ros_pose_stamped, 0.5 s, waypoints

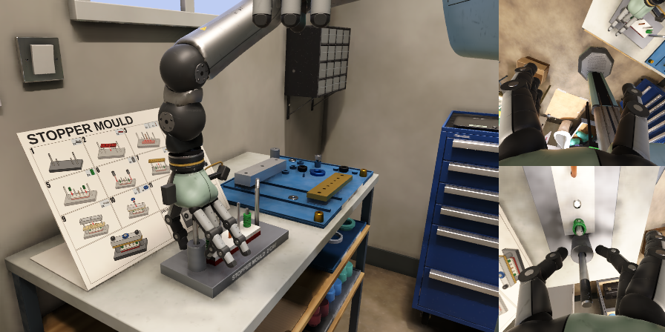R 542 52 68, -7 1 -100, -89 45 6, 43, tips 0 -32 145, 23 94 136, 0 29 147, -23 99 132. L 373 242 446, 0 0 -100, 0 -100 0, 126, tips 0 76 145, 23 -74 147, 0 -74 147, -23 -74 147. Base. Camera 355 640 418, 15 -94 -31, -99 -15 1
right_pose: {position: {x: 0.5422, y: 0.0519, z: 0.0676}, orientation: {x: 0.525, y: -0.851, z: -0.022, w: 0.025}}
right_gripper: {position: 0.0433}
right_thumb: {thumb_x: 0.0000, thumb_y: -0.0316, thumb_z: 0.1451}
right_index: {index_x: 0.0230, index_y: 0.0944, index_z: 0.1355}
right_middle: {middle_x: 0.0000, middle_y: 0.0294, middle_z: 0.1467}
right_ring: {ring_x: -0.0230, ring_y: 0.0994, ring_z: 0.1320}
left_pose: {position: {x: 0.3725, y: 0.2418, z: 0.4458}, orientation: {x: 1.000, y: 0.000, z: -0.001, w: 0.001}}
left_gripper: {position: 0.1261}
left_thumb: {thumb_x: 0.0000, thumb_y: 0.0757, thumb_z: 0.1449}
left_index: {index_x: 0.0230, index_y: -0.0740, index_z: 0.1466}
left_middle: {middle_x: 0.0000, middle_y: -0.0740, middle_z: 0.1466}
left_ring: {ring_x: -0.0230, ring_y: -0.0740, ring_z: 0.1466}
base: {forward: 0.0000, left: 0.0000, turn_left: 0.000}

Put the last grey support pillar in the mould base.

right_pose: {position: {x: 0.5426, y: 0.0514, z: 0.0802}, orientation: {x: 0.524, y: -0.851, z: -0.021, w: 0.024}}
right_gripper: {position: 0.0439}
right_thumb: {thumb_x: 0.0000, thumb_y: -0.0325, thumb_z: 0.1451}
right_index: {index_x: 0.0230, index_y: 0.1026, index_z: 0.1297}
right_middle: {middle_x: 0.0000, middle_y: 0.0301, middle_z: 0.1466}
right_ring: {ring_x: -0.0230, ring_y: 0.1032, ring_z: 0.1288}
left_pose: {position: {x: 0.3725, y: 0.2416, z: 0.4459}, orientation: {x: 1.000, y: 0.000, z: -0.001, w: 0.000}}
base: {forward: 0.0001, left: 0.0002, turn_left: 0.000}
